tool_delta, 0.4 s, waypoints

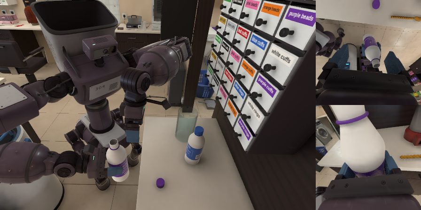R -129 533 347, 97 15 18, 18 0 -98, 68. L -66 406 390, -4 98 -17, -4 -17 -98, 94. Camera 663, 2 61 79, 100 -3 0

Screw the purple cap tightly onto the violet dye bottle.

R470489472500500500486 L545514589512506453500
